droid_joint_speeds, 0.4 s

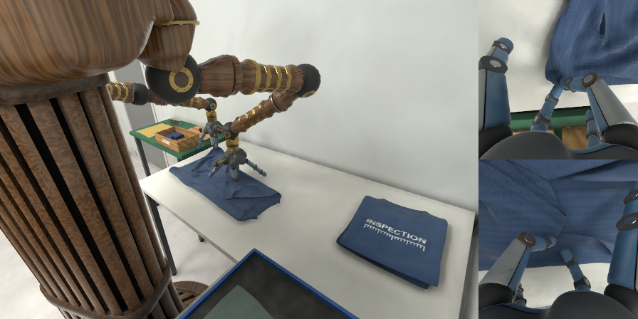R joints 43 83 -129 112 57 -55 72, 577 -182 24, 14 3 -99, 97 20 14, 20, tips 0 -20 178, 145 0 159, 0 21 179, -146 0 157. L joints 8 74 -101 44 84 -69 49, 857 53 57, 5 1 -100, -98 -17 -5, 0, tips 0 18 177, 116 0 177, -1 -1 178, -116 0 177. Torso joints 440. Base. Camera -422 -579 694, 83 31 -47, 31 -95 -8

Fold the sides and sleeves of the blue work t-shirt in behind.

[0.00, 0.00, 0.00, 0.00, 0.00, 0.00, 0.00, 0.89, 0.000, -0.002, 0.002, 0.000, 0.000, 0.000, 0.000, 0.000, 0.000, 0.000, 0.000, 0.000, 0.23, 0.09, -0.04, 0.46, -0.10, -0.02, -0.16, 1.00, 0.000, 0.000, 0.000, 0.000, 0.000, 0.000, 0.000, 0.000, 0.000, 0.000, 0.000, 0.000, 0.000, 0.000, 0.000, 0.000]
